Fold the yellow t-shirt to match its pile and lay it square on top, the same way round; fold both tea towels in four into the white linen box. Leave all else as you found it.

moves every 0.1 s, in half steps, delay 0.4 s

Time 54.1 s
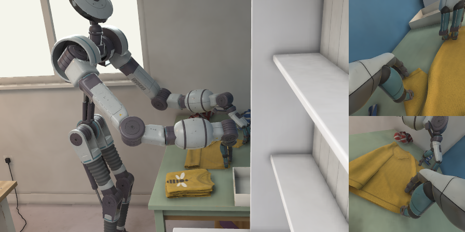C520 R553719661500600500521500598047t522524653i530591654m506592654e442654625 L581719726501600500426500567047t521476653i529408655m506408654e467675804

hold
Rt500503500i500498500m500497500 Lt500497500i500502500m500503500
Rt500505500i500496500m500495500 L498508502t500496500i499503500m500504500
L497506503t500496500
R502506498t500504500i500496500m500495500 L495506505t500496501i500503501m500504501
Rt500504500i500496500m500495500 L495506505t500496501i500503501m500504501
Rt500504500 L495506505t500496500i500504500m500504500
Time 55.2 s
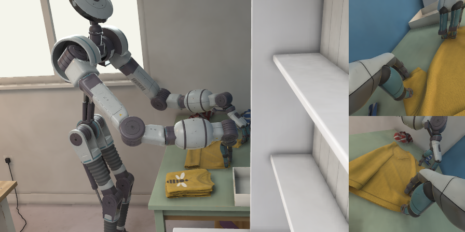C520 R553719661500600500521500598035t521530653i530586654m506583654e442654625 L579719727500600500426500567035t521470654i530414655m506415654e466675805

Rt500505500i500496500m500495500 L495508505t500494499i500505500m500505500
Rt500505500i500496500m500495500 L497508505t501494500i500505500
Rt500505500i500495500m500495500 L497508505t501494500i500506500m500504501
Rt500505500i500495500m500495500 L495508505i500506500m500504500
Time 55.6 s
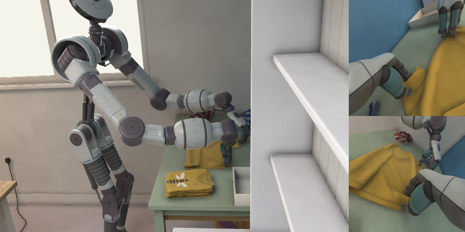C520 R553719661500600500521500598025t521534653i530583654m506578654e442654625 L579719728500600500426500567023t521464654i530420655m506421654e465676806

R500508498t500505500i500495500m500495500 L495508505t500494500i500506500m500505500
Rt500506500i500494500m500494500 L497508505t500494500i500507500m500505500
Rt500506500i500494500m500494500 L497508503t500494499i500507499m500505500
Rt500506500i500493500m500494500 Lt500493499i500508499m500505500
